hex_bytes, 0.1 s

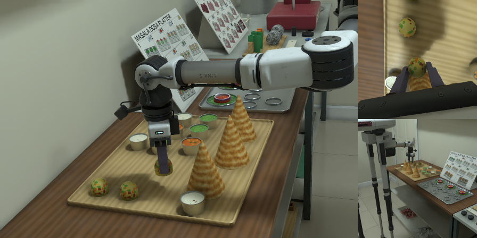R -88 549 979, 0 100 -1, -6 1 100, 41. Base. Camera 631, -4 41 91, 100 10 0

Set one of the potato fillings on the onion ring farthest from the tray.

7F880A802800800800A48800800800
